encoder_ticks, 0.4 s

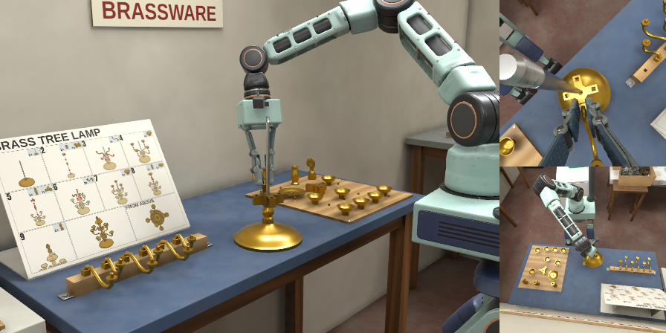R joints 32 49 60 93 -27 71 -111, 484 124 139, -24 18 -95, 58 82 1, 13. Torso joints 315. Base. Camera -272 1116 460, 61 -76 -23, -78 -63 -1
2407,2601,2733,3110,1739,2852,780,13,315,0,0,2048

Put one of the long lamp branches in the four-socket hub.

2404,2606,2728,3114,1734,2843,781,0,315,0,0,2048
